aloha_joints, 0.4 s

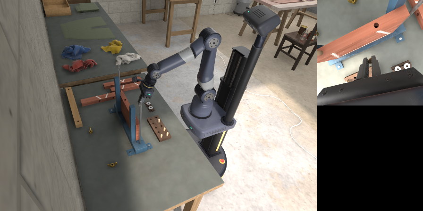R joints 8 14 101 -1 46 0, 481 -65 938, 33 -6 -94, -14 -99 2, 10. Torso joints 400. Base. Camera 841 846 1789, -35 -66 -67, -91 41 7
[0.147, 0.243, 1.758, -0.018, 0.798, 0.003, 0.10, 0.400, 0.000, 0.000, 0.000]

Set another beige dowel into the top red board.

[0.218, 0.365, 1.457, -0.012, 0.964, 0.007, 0.00, 0.400, 0.000, 0.000, 0.000]
